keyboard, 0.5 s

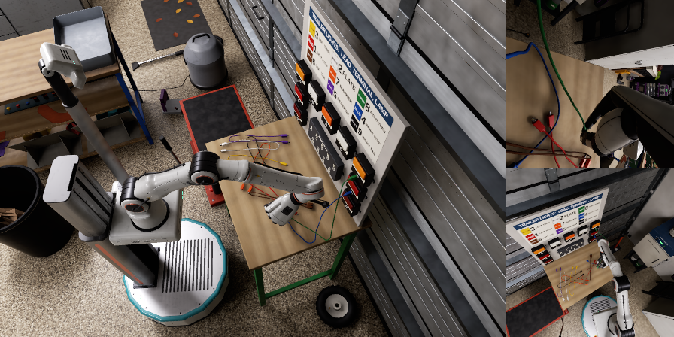R 19 1482 714, -31 76 57, -56 33 -76, 0, tips 21 51 176, 23 79 178, 9 64 89, -15 61 79, -31 60 72. Base. Camera 1564, -5 85 53, 100 5 0

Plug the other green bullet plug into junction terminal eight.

> d23 r9 w20 i6 e19 l4 thumb 0 3 -2 index 1 -3 -2
